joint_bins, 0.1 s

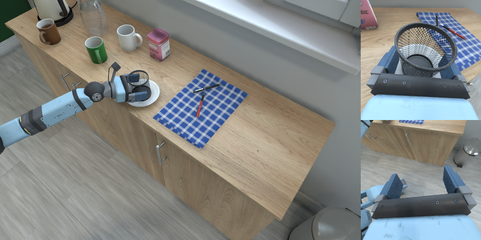R joints 60 34 -53 130 -115 67 16, 465 -27 1033, 32 76 -56, 93 -37 2, 94. L joints -18 36 33 98 -128 24 -13, 489 743 781, 93 27 -25, 28 -96 0, 92. Torso joints 187. Camera 592 30 1557, 4 57 -82, 99 -10 -2

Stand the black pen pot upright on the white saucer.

128 128 128 128 128 128 128 255 128 128 128 128 128 128 128 255 128
